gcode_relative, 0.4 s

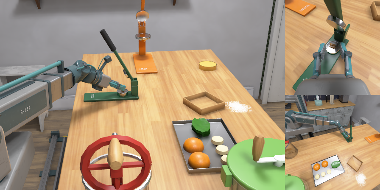R 431 655 62, 69 49 -53, 58 -81 0, 43. Camera 439 -736 689, 6 90 -44, 100 -8 -1

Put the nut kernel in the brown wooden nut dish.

G91 G1 X8.6 Y6.5 Z-12.3
